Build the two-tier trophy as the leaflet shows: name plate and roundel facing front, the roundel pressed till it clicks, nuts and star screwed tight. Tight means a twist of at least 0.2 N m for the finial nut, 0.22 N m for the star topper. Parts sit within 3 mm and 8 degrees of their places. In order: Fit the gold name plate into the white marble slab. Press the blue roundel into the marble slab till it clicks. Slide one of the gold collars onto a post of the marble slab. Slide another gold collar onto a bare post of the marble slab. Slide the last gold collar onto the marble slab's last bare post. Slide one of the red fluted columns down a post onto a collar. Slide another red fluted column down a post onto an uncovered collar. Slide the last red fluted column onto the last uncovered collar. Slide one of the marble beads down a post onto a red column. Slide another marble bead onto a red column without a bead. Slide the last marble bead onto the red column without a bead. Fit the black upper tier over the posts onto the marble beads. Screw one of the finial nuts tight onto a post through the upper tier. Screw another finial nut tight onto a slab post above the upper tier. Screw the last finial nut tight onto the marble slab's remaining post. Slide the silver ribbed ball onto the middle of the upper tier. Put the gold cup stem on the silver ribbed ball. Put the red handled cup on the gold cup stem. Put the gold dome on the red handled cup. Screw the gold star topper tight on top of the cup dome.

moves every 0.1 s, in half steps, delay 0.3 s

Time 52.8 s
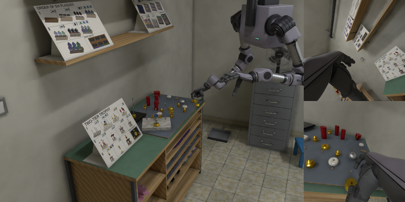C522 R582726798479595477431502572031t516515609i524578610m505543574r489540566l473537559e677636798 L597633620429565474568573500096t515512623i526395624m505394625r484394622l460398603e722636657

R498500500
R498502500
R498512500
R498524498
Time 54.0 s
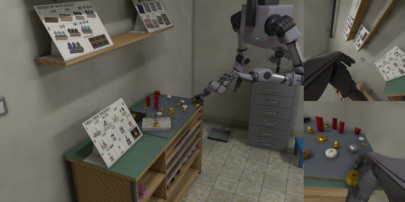C522 R582738799478595478432502574031t516515609i524578610m505543574r489540566l473537559e670639795 L597633620429565474568573500096t515512623i526395624m505394625r484394622l460398603e722636657

Rt500505499i500495499
hold
Ri500495500
Rt500501500i500499500
Rt500504499i500496499m500500499r500500499
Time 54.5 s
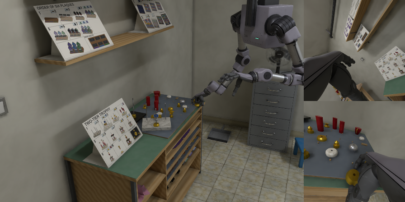C522 R582738798478595478432502573029t516516609i524576610m505544574r489540566l473537559e670639795 L597633620429565474568574500096t515512623i526395624m505394625r484394622l460398603e722636657

Rt501508498i500493497m500500497r500500497l500500498
Rt501511497i499490496
R500498500t501510498m500500497r500500497l500500497
R500482500t501510498i499490497m500500497r500500497
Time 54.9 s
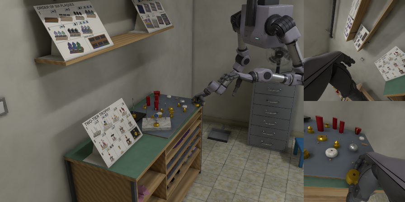C522 R582738798478595478432502573025t515519609i523574610m505544574r489540566l473537559e670639795 L597633620429565474568573500096t515512623i526395624m505394625r484394622l460398603e722636657

R498462500500502500500m500500497l500500498
R491438494500508500500t502510498m500500497r500500497l500500498
R483420486500516500500m500500497r500501497l500500498
R478412481500522500500
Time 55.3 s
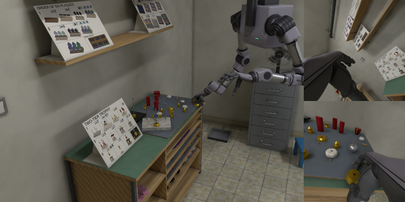C522 R582737798478595478432502573023t515520608i523573609m505544570r489540562l473537556e671639795 L597633620429565474568574500096t515512623i526395624m505394625r484394622l460398603e722636657

R476418480500522500500m500500497r500501497l500501498
R479436483500520500500
R484456488502514500500
R491478494m500501498r500501499l500501498
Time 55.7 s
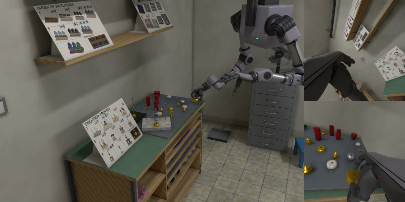C522 R579721796476595480440502580023t515521609i523573609m505544566r488541558l473537554e677637795 L597633620429565474568574500096t515512623i526395624m505394625r484394622l460398603e722636657

R497492497500502500500
R500500500
hold
B501501500
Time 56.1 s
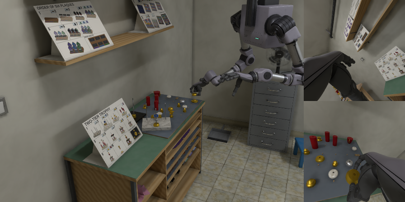C522 R576711794474595483448501585023t515521609i523573609m505544563r488542556l473539552e678638792 L597633620429565474568574500096t515512623i526395624m505394625r484394622l460398603e722636657

B505503500
B514509500
B524515500
B534522500
